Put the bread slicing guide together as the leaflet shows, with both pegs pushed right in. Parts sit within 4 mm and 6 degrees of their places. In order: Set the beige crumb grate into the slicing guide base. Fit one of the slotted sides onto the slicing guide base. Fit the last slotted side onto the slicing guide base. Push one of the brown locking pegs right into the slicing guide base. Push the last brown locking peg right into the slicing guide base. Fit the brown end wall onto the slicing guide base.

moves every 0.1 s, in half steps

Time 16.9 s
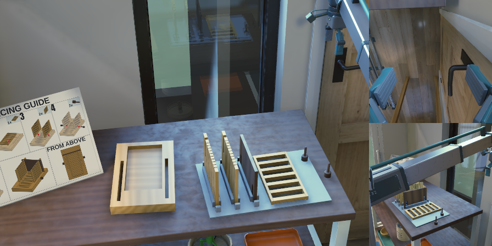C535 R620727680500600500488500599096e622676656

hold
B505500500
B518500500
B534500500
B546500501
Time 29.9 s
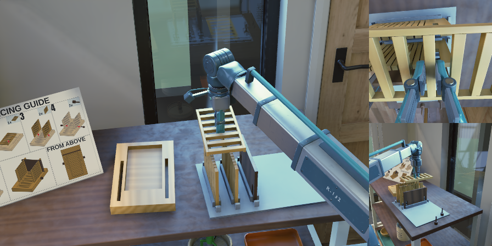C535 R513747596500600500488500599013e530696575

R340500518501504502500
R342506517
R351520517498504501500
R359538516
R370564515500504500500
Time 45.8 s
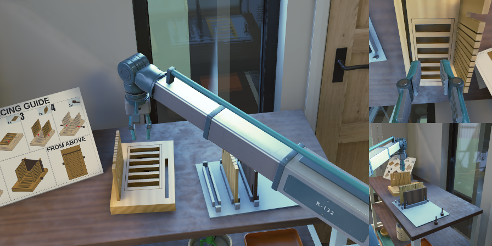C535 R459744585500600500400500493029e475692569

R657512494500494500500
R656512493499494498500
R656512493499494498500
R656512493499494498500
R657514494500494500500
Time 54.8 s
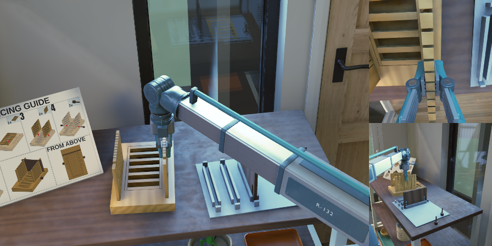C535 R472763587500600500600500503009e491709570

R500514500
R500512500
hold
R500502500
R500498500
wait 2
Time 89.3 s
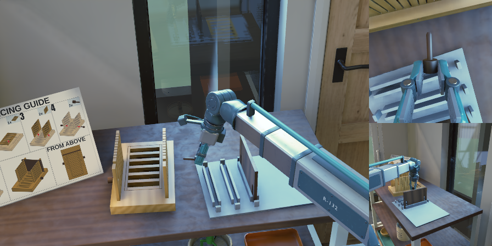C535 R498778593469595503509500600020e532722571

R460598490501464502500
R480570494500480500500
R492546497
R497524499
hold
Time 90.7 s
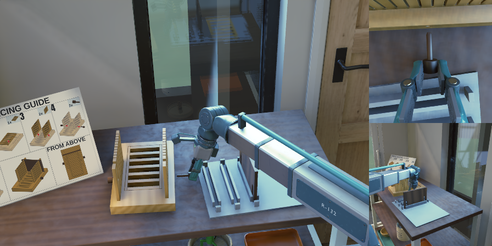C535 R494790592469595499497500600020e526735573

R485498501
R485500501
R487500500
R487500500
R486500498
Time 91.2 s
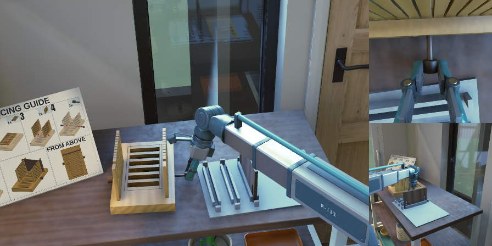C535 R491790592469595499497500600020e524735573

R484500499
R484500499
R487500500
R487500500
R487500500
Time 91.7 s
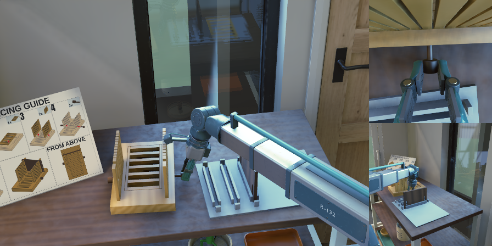C535 R487790592469595499497500600020e521735573

R485500501
R487500500
R487500500
R487500500
R485500501
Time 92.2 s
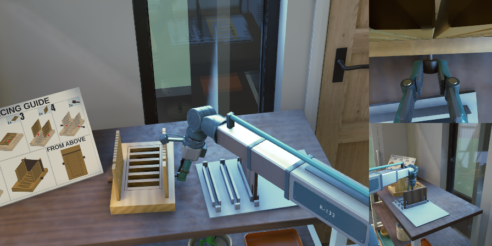C535 R484790592469595499497500600020e518735573

R484500499
R486500498
hold
R496500500
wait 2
R496500500501500502510
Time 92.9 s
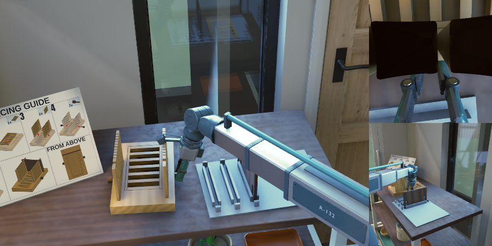C535 R483790592469595499497500600020e516735573

hold
hold
hold
R499500498
hold
hold
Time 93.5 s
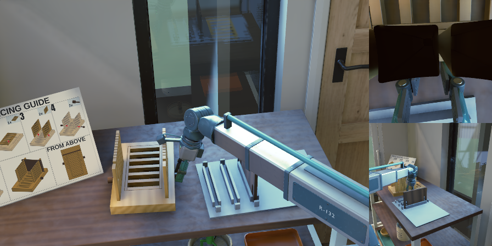C535 R482790592469595499497500600030e516735573

hold
R502492499
R506482499500502500500
R520466495499510498500
R537452489499522494497
R561434480498538492500
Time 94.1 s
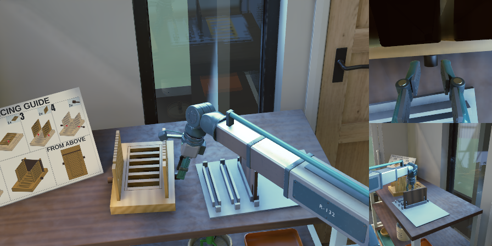C535 R485786591470595500502500600030e518731571

R580420473498554487500
R598414465496568486500
R607412460494578483500
R613412458492584484500
R615412457490586483500
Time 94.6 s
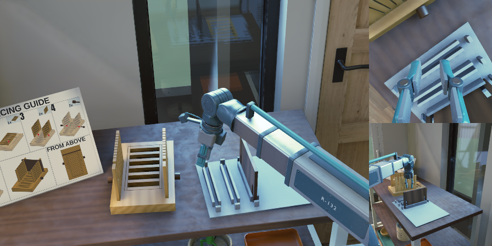C535 R505768584482598509549500587028e531714559

R615420457488586484500
R615432457484586485500
R612454456483584488500
R608476458484580490500
R593498463486570493500
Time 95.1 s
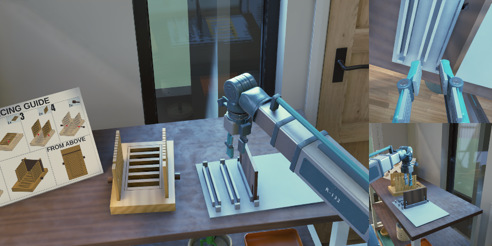C535 R529754575497600505591501542027e545703552

R574516469488556494500
R549522481492536497500
R528520489495520498500
R512514497
hold
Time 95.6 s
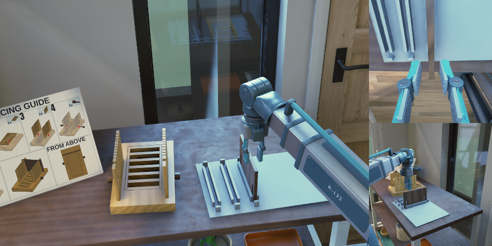C535 R540758571500600500599500516028e553706550

R500502500
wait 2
R500504504
R499512512
R496524524
R495534536
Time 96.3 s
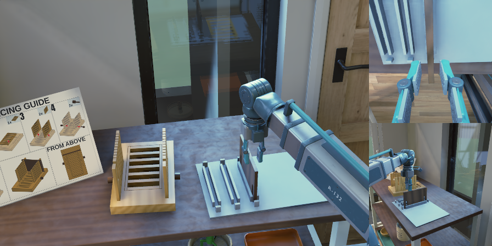C535 R540760572500600500599500516028e553707551

R493542545500502500500
R494546547
R494546547
R495544545
R495534536
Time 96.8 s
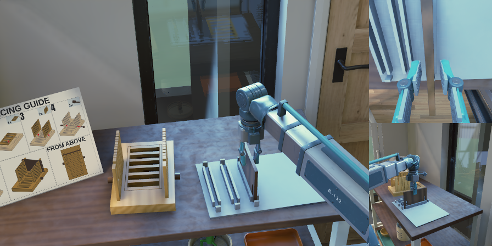C535 R538769582500600500599500516028e551715560

R497524526
R498512514
hold
hold
hold
R499500498500500500473
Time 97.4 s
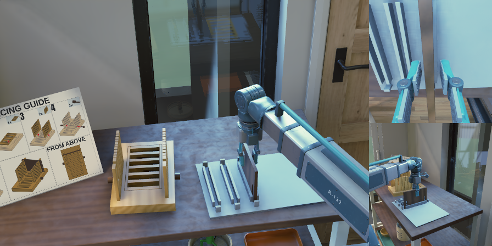C535 R538772585500600500599500516028e550718564

hold
hold
R500500500
hold
hold
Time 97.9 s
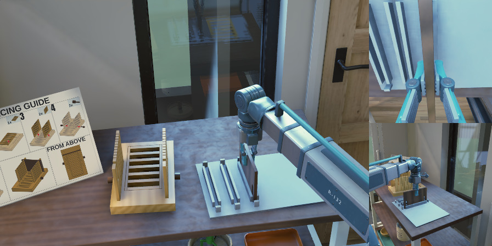C535 R538772585500600500599500516010e550718563

hold
hold
R500490500
R500478500
R498458501
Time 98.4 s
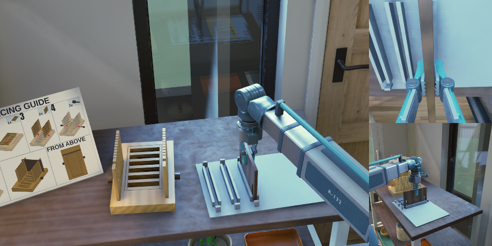C535 R538771585500600500599500516009e550716563

R496438500500498500500
R481416498500492500500
R463404493500482500500
R437396488500468500500
R413394484500458500500
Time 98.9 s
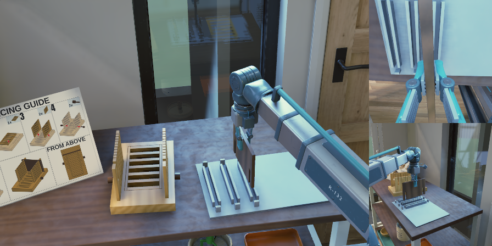C535 R532754584500600500597500524009e545702563

R396392481500450500500
R384394480500446500500
R378404476498440501500
R371416475498438501500
R362436475498432501500
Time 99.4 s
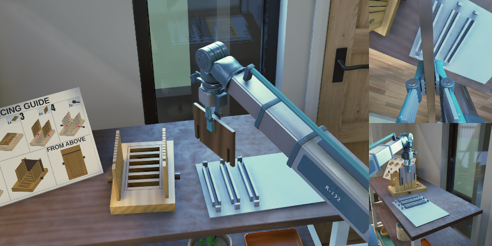C535 R508733580500600500579500561009e523683562

R355456474500430500500
R348476473500426500500
R344488470500424500500
R342496471499424503500
R349500472499426503500
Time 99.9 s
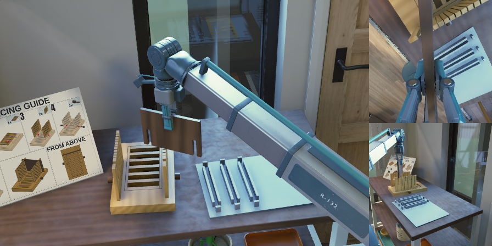C535 R476727574501600500536500593009e494678558

R369506476499436503500
R396512481500450500500
R430516487500466500500
R461516492500480500500
hold
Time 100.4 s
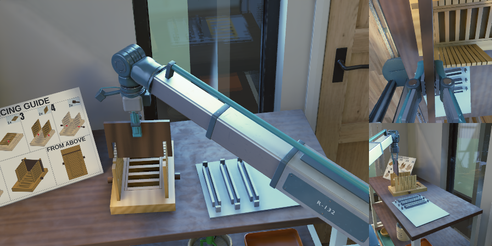C535 R455729570501600499501501600009e474679556

R495506498
hold
hold
hold
hold
R500502500500498500500
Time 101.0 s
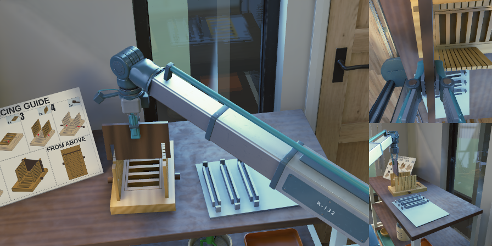C535 R454730570500600499500501600009e474680556

R500506500
R500512500500496500500
R501516502500496500500
R501516502500496500500
R500510500
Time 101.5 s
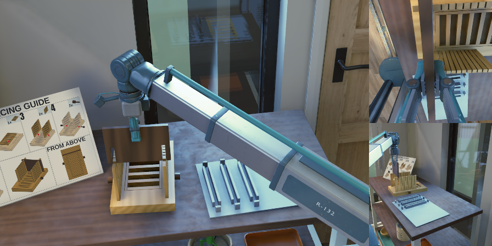C535 R454733570500600499497501600009e474682556

R500504500
hold
R500502500
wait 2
R500500500
R500494500
R500490500
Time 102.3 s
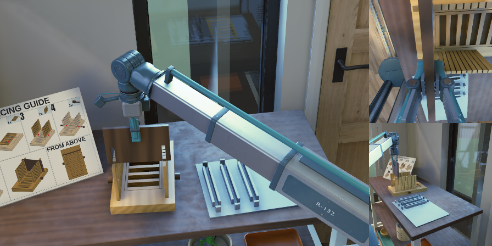C535 R454733570500600499497501600009e474683556

R499488498
hold
hold
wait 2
R500502500
R500506500
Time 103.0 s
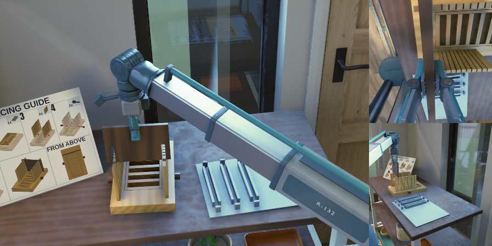C535 R454732570500600499497501600009e473682556

R500508500
R500508500
R500506500
hold
hold
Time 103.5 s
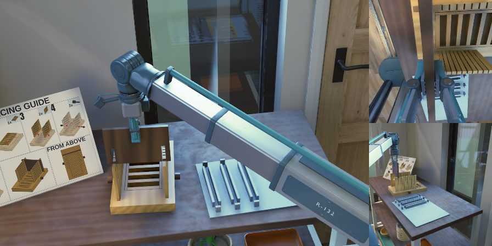C535 R454734570500600499497501600009e473683556

hold
R500508500
R500520500
R500540500
R500556500
R500562500
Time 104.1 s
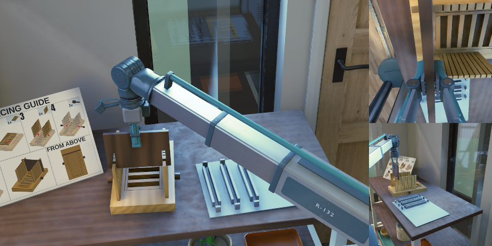C535 R454739570500600499497501600009e474688556

R500556500
R500540500
R500524500
R500512500
hold
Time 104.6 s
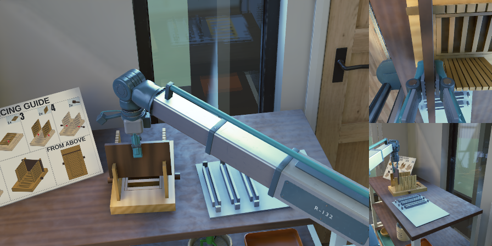C535 R454748570500600499497501600009e474696556

hold
hold
hold
R500502500
R500506500
R502510499
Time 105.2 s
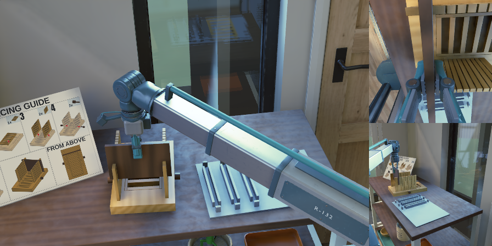C535 R454749570500600499497501600009e474696556

R503512501
R501512502
R500508500
R500504500
hold
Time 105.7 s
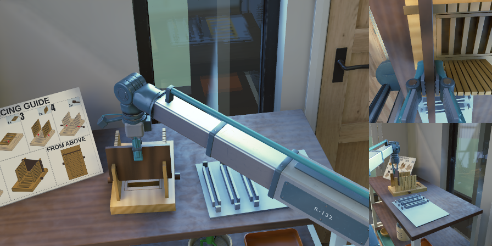C535 R454751570500600499497501600009e474698556

hold
R500498500
R500494500
R500488500
R500484500
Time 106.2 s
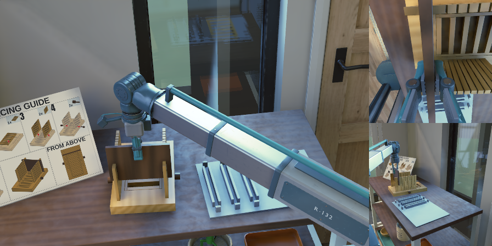C535 R454750570500600499497501600009e474698556

R500484500
R500484500
R500486500
R502488499
R502492499
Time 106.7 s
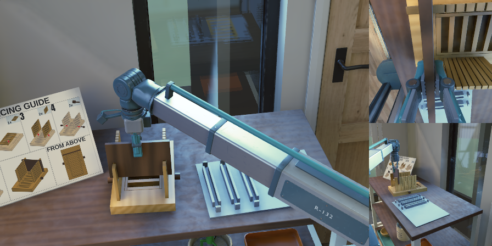C535 R454747570500600499497501600009e474695556

R502494499
hold
hold
hold
R500502500
R500506500
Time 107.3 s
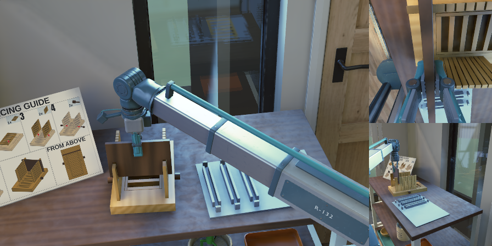C535 R454747570500600499497501600009e474695556

R500510500
R500510500
hold
hold
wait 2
R500502500
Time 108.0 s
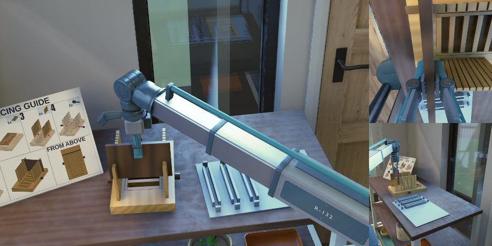C535 R454748570500600499497501600009e474696556

R500504500
R500508500
R500512500
R500512500
R500510500
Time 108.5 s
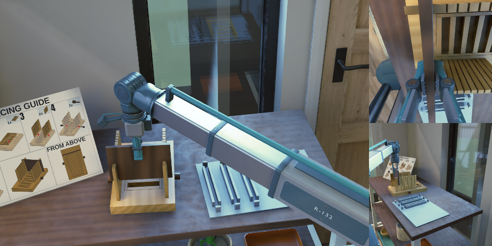C535 R454750570500600499497501600009e474698556

hold
hold
hold
R500496500
R500492500
R500486500
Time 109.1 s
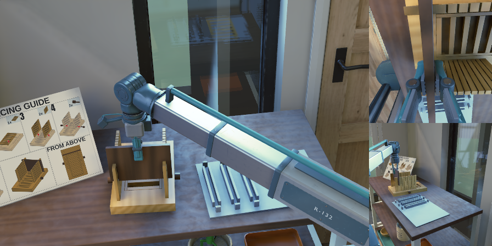C535 R454750570500600499497501600009e474698556

R502484499
R500484500
R500486500
R498486501
R498490501
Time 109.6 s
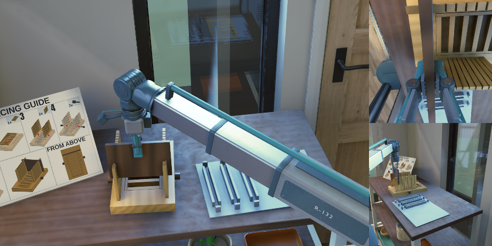C535 R454747570500600499497501600009e474695556

R498492501
hold
hold
hold
R499502498
R499506498
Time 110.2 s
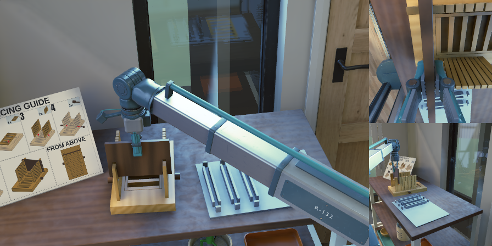C535 R454747570500600499497501600009e474695556

R499510498
R500510500
hold
hold
hold
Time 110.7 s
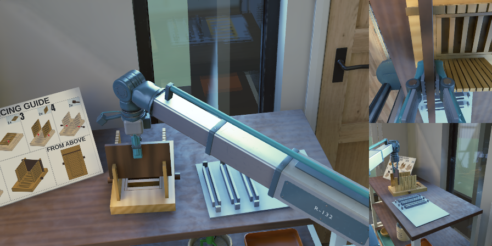C535 R454748570500600499497501600009e474696556

hold
R500502500
R500504500
R500508500
R500512500
R500512500
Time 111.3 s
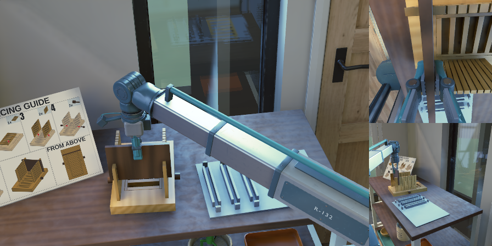C535 R454750570500600499497501600009e474697556

R500510500
hold
hold
hold
R500498500
R500494500
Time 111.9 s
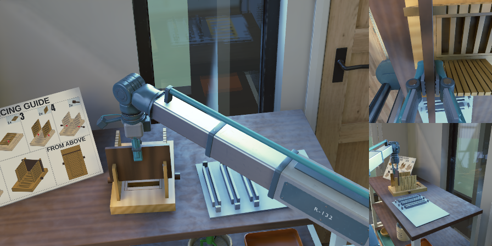C535 R454751570501600499497501600009e473698556

R500488500
R500484500
R500484500
R500484500
R502486499
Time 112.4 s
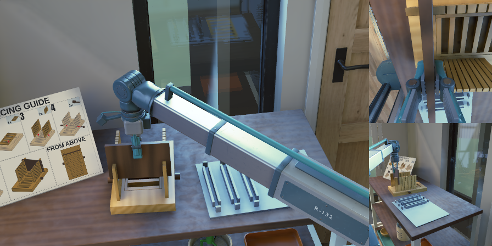C535 R454748570500600499497501600009e474696556

R502488499
R502492499
R503494501
hold
hold
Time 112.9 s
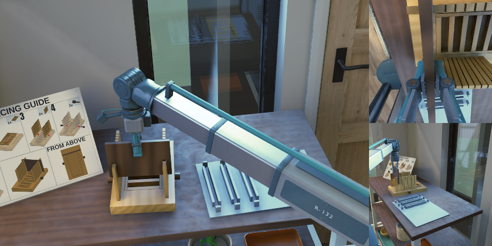C535 R454747570500600499497501600009e474695556

hold
hold
R500502500
R500506500
R502508499
R502508499
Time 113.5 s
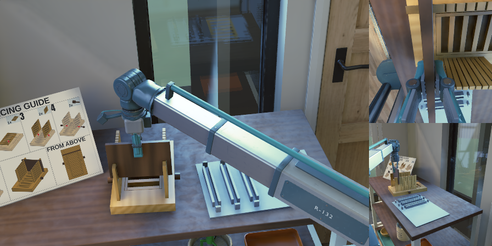C535 R454748570500600499497501600009e474695556

R502506499
hold
hold
hold
R500502500
R500504500
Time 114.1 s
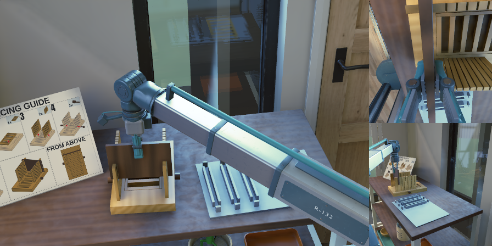C535 R455749570500600499497501600009e474696556

R497508499
R497512499
R500512500
R500510500
hold
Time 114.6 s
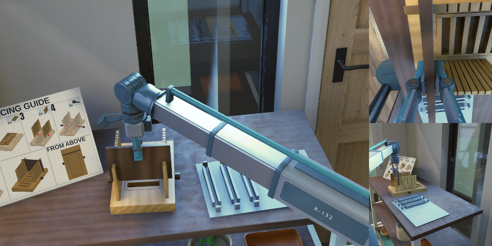C535 R454751570500600499497501600009e474698555

hold
R500500500
R500496500
R500490500
R500486500
R500484500
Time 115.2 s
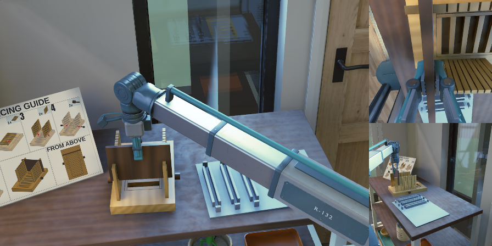C535 R454750570500600499497501600009e474697555

R500484500
R500486500
R498486501
hold
R498494501
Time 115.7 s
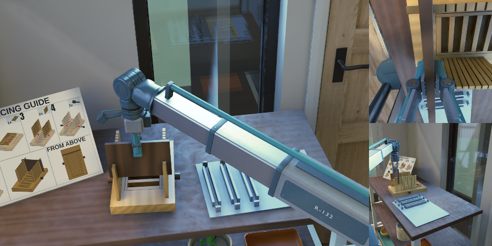C535 R454747570500600499497501600009e474695556

hold
hold
R500496500
R500492500
R500488500
R500486500
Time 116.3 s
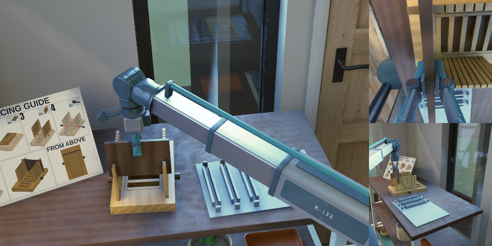C535 R454746570500600499497501600009e474694556

R500486500
R500486500
R502486499
R502486499
R500488500
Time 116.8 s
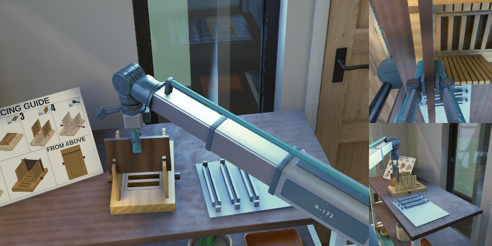C535 R454743570500600499497501600009e474691556

hold
hold
hold
R500488500
R500476500
